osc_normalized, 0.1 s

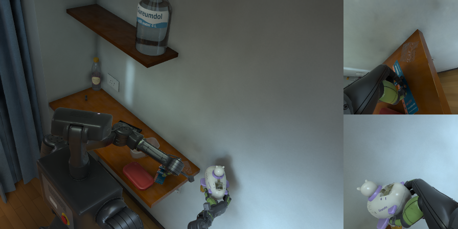R 543 -261 148, 67 73 -12, 74 -68 -3, 73, tips 16 3 125, 21 92 126, 4 90 125, -12 85 121, -28 104 102. L 518 27 20, -19 34 -92, -89 -46 1, 2, tips 15 -35 124, 16 -59 126, 7 -44 65, -10 -41 58, -22 -40 53. Base. Camera -328 -639 1271, 61 49 -62, 71 -69 14

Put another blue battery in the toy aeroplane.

[0.000, 0.000, 0.000, 0.000, 0.000, 0.000, -0.22, 0.000, 0.000, 0.000, 0.000, 0.000, 0.000, 0.000, 0.000, 0.000, 0.000, 0.000, 0.000, 0.000, 0.000, 0.000, 0.000, 0.000, 0.000, 0.000, 0.000, 0.000, 1.00, 0.000, 0.000, 0.000, 0.000, 0.000, 0.000, 0.001, -0.001, 0.006, 0.000, 0.000, 0.000, 0.000, 0.000, 0.000, 0.000, 0.000, 0.000]
